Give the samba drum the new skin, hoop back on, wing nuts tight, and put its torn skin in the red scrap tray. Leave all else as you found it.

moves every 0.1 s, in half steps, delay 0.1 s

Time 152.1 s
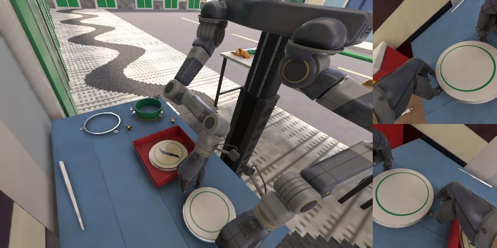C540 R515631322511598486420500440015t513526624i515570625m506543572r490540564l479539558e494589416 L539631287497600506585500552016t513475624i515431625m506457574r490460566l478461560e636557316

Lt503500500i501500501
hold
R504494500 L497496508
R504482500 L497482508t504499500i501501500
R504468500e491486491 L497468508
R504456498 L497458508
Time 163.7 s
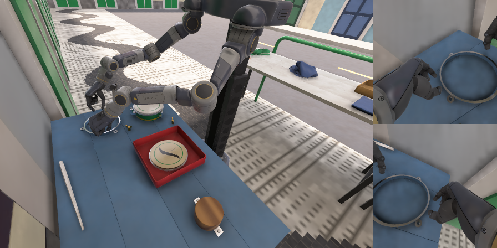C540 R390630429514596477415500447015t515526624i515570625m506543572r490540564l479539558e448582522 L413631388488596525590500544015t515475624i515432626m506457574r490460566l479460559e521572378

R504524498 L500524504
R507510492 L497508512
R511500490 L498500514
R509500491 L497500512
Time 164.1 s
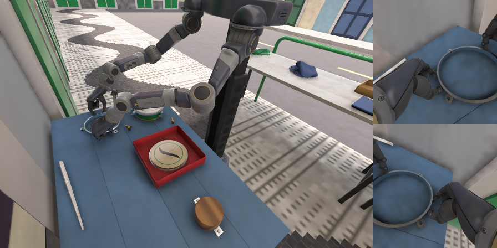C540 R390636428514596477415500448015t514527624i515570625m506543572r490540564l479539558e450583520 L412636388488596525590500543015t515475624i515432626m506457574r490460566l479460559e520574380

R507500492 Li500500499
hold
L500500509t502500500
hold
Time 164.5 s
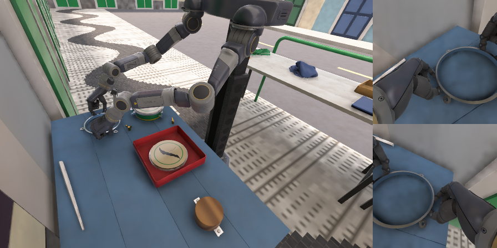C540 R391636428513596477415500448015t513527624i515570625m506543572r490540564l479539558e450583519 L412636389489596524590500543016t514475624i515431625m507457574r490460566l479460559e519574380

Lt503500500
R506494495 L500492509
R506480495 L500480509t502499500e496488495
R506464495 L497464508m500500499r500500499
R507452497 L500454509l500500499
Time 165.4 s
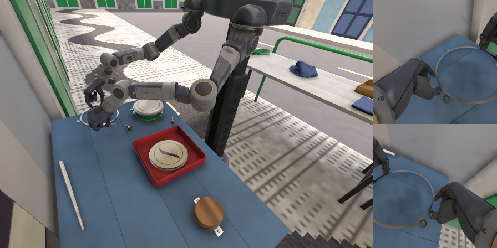C540 R391622428513596477414500448015t512526624i515570625m506543572r490540564l479539558e447580521 L412622389488596524590500543016t513474624i515431625m507457573r491460565l479460558e520569377

R547454520 L540454534e527490478
R572476537500498500500 L566476551e546510481
R590492546 L583490558e555524485
R594496549 L587496563e557528489
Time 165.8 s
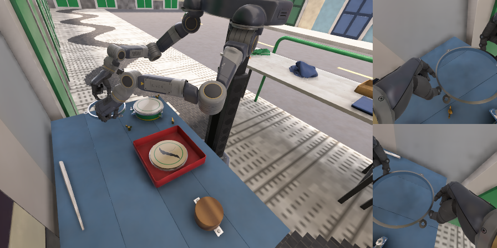C540 R402615434513597478414499448015t512526624i515570625m506543572r490540564l479539558e449582529 L423615396488596524590500544016t513474624i515431625m507457573r491460565l479460558e527568372

R594498549 L587498563e555528494
R594500549 L586498561e553528499
R594500549 L584498562e550526503
R595498551e566534537 L587498563e549526506
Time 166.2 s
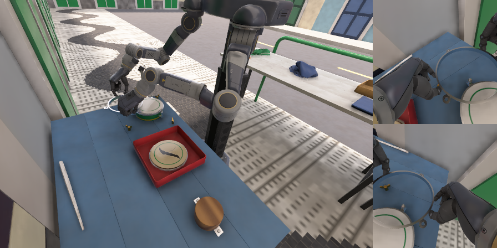C540 R421615446513597477414499448015t512526624i514570625m506543572r490540564l479539558e461592540 L441615407488596524590500544016t513474624i515431625m507457573r491460565l479460558e540574370

R592498550502498499500e571532533 L587498563e548526508
R588500547e577532528 L584498560e544524510
R575506538e575526522 L568506550e536520512
R553518524 L546520536
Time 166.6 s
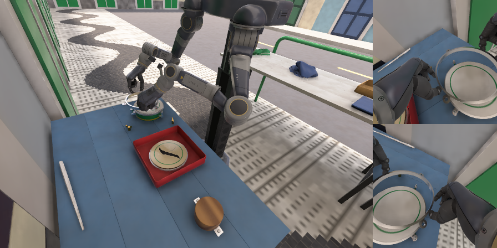C540 R438615457512597478414499449015t512526624i514570625m506543572r490540564l479539558e478600548 L459615419488596524590501544016t513474624i515431625m507457573r491460565l479460558e552580372

R531522510 L524522522
R516512501 L509510514
hold
hold
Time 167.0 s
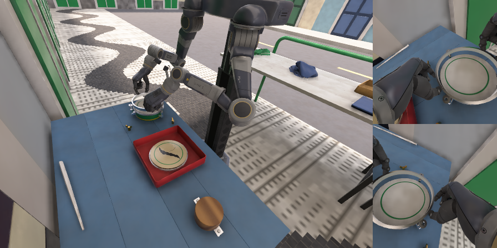C540 R443619460512597478414500448016t512526624i514570625m506543572r490540564l479539558e487602550 L464618421488596524590500544016t513474624i515431625m507457573r491460565l479460558e557583374

hold
R507506497 L502506510
R507514497 L502516510
R507518497 L502518508
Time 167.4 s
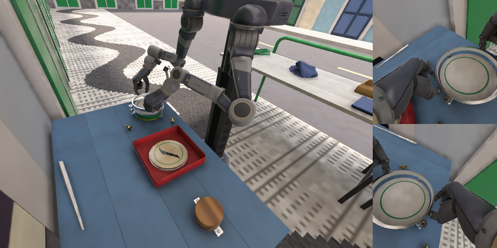C540 R443620460513597479414500448016t512526624i514570625m506543572r490540564l479539558e488602551 L464620421488596524590500544016t513474624i514431625m507457573r491460565l479460558e557583374

R509518496 L499516507
R509516496 L501516506
R507514497 L503514505
R500508504 L506506499
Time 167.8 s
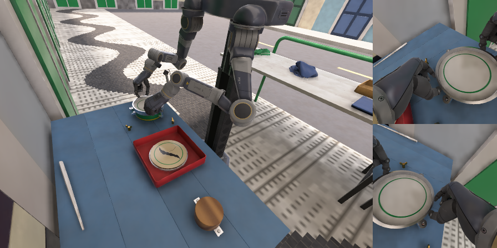C540 R443624460513597479414500448016t512526624i514570625m506543572r490540564l479539558e490602552 L464624421489596524590500543016t513474624i515431625m507457573r491460565l479460558e558584375

R497500512 L509500491
R497500512 L506500490m500500499
hold
hold
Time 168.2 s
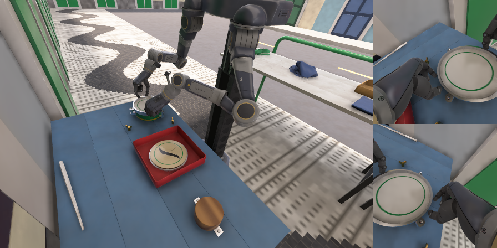C540 R442624461513597478415500448015t515526624i515570625m506543572r490540564l479539558e490601554 L465624420488596525590500543015t515474624i515432625m507457573r491460565l479460558e561584375

Lm500500501r500500501l500500501
R501494502 L503494501
R501474502 L503476501m499500500r499500500l501500500e491490491
R503456501500496500500t500502500i500499500m500500502r500500502l500500502 L503458501498502501500t500498500i500502500m500500501r500500501l500501501e486482484
R506460504499480503500i500497500 L514456502494514501500i500503500m500500501
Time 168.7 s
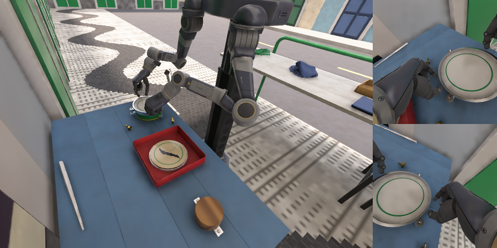C540 R442621462513597478415500447015t515526624i515570625m506543572r490540564l479539558e489601553 L465621420488596525590500543015t515474624i515432625m506457573r490460565l479460559e560583374

R511472510498462505500 L530466503488532499500t500498500r500500501
R516482515500440509500i500497500 L552480507479552499500i500499500r500500499
R519490517499422512500i500497500 L566490509474568497500i500499500m500500499l501499499
R520496519497412512500i500501500l500500499e451444547 L568496508472570498500i500500501m499500500r500499500e527398454
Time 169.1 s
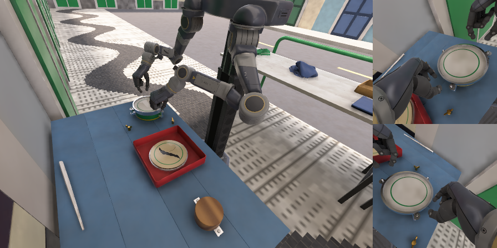C540 R445615464515597483439496421012t515528624i515567625m506543574r490540566l478539560e482596559 L474615420495599515599503514012t516472624i515433625m506457574r490460566l478461560e563573367

R520498519497410512500t500501500i500501500m500500499r500500499e449450528 L562502506475566499500i500501500m500500499r500499500e518402463
R520498519497410512500i500501500m500501500e445456510 L553518504484550499500r500500499
R523496520499410512500i500499500 L544534504493534499500i500502500m500500501r499500500
R525496519499408512500m500500499 L534540502497522499500i500501500m500499500
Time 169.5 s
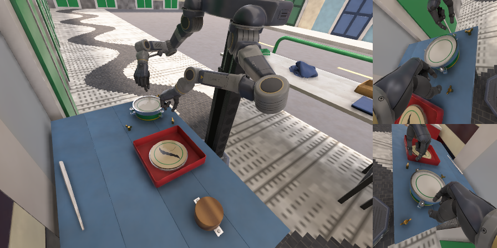C540 R449615468514599492502492400012t515529624i515568625m506544574r490540566l478539559e471585567 L486618421499600501596501471012t516472624i516434625m506457573r490460565l479460559e568555360

R525496519497408512500r500500499l501500499 L525538501499516498500m500500499r500500499
R523498520497410512500 L513524500t500501500m500500501r500500501l500501501
R523500520497410512500e443464463 L507508501500502500500t500499500i500501500m500500501r501500500l500501500
R522502518499410512500e443462458 L503500501m499500500l500500499
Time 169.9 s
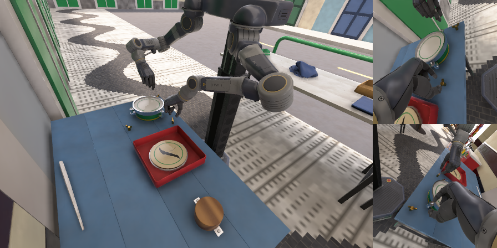C540 R454615473507600499566494425011t515529624i516567625m506543573r490540565l479539558e459578562 L491624421500600500592500461011t516472624i516435625m506457574r490460566l479461559e571553360

R522508518499412512500e450470455 L501498502m500500499r500500499
R524524522500422509500e466482461
R525538526500432504500 Lt499500500i499500500m500500501r499500501l500500501
R521538521498448501500 Lr500500501
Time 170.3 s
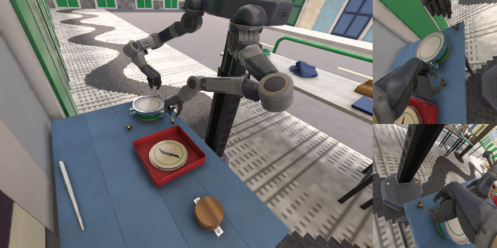C540 R458618477500600500598500479011t515529624i516567625m506543573r490540565l479539558e449572553 L491624421500600500592500461010t516471624i516435625m506457573r490460565l479461558e571553360

R516532515500464500500
R509520509500480500500
hold
hold
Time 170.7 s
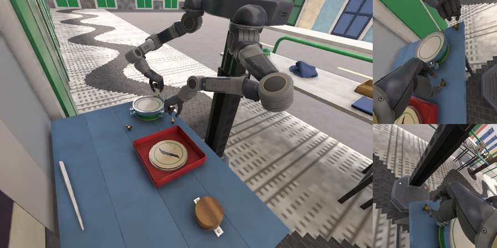C540 R461624480500600500600500502011t515529624i516567625m506543573r490540565l479539558e448572550 L491624421500600500592500461010t515471624i515435625m506457574r490460566l478461559e571553360

hold
R503518501500504500500t500504499i500496499r500501499 L501520502500498500500
R501538502500508500500t501510498i501490498m500500497r500501498l500501498 L501540502500496500500
R501546502500510500500t502515495i502485496r500500497l500500497e511514504 L503544501500496500500
R501540502500508500500t500500501i500500501m500500502r500500502l500500502 L502540499500496500500t500497500i500504500
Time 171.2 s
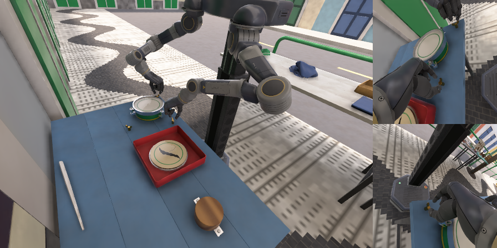C540 R461628480501600500600499499005t515533623i516563624m507543572r490541564l479539558e449574550 L490629421500600500593500463010t515471624i515435625m506457574r490460566l478461559e572557361

R501524502t499497502i499503502 L501524502t500496500i500505500
R501516502501498502500t499493503 L501508502500502500500t500496500
R501516502501496502500t499497502i500496499m500500499r499500499l500500499 L500502500500506500500t500496500i501505500
R501516502500496500500t500498501i501493498m500500497r500500497l500500497 Lt500496500i501505500
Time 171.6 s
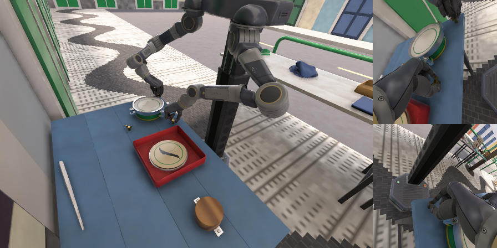C540 R461632480500600500600500496000t516542621i516561625m507543573r490540566l479539559e450575550 L491634421500600500593500464005t515467624i515439625m506457574r490460566l478461559e572561363

Rt500499501i501492497 L500500500500502500500t500501500i500502500
Ri501491497m500500497r500500497l501500498 Lt501495498i501506497m500500499r500500499
Rt501500501i502490497m500500497r500500497l501501498 Lt502488496i502512495m500500497r500500497l501500497
Rm500500497l501501498 Lt502482494i503515494
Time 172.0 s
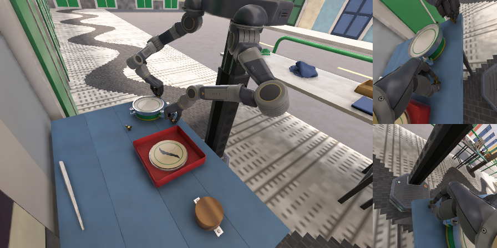C540 R461632480501600500600499498000t515544620i516560625m507543570r490540562l479539556e450575550 L491634421500600500592500461003t515467624i516442625m506457574r490460566l478461559e571560362

Rt501501501m500500497r500501497l500500498 Li502514495m500500497r500500497
Lm500500497r500500497l501500498
Ri501490497m500501498l500501498 L496498502t502490497i501509497m500500497l501500498
L496500502t501495498i501505498m500500497r500500497l500500498
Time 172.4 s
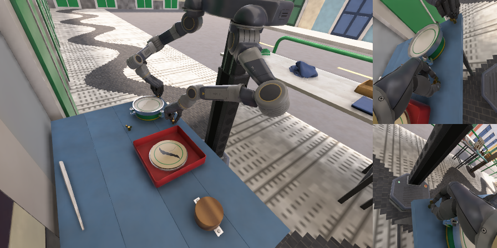C540 R461632480501600500600499498000t515544620i516560625m507544567r490541559l479540554e450575550 L491634421500600500592500461000t515465624i516443625m506456570r490460562l479461556e572560362

Rm500501499r499501499l500501499 Lm500500497r500500497l500500498
Lt501494498m500500497l500500498
Lm500500497r499499498l500499498
hold
